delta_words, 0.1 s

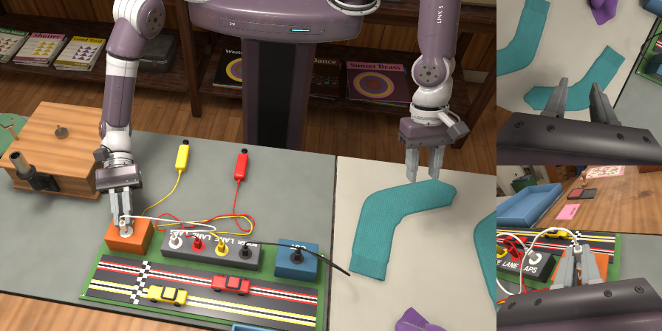R -283 796 486, 17 37 -91, -98 0 -18, 13. L 363 685 532, 10 92 -39, -99 8 -9, 36. Base. Camera 891, 0 78 63, 100 0 0

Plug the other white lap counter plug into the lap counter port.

R right 1 down 7 tipaway 0 close 13 L right 0 B500500500
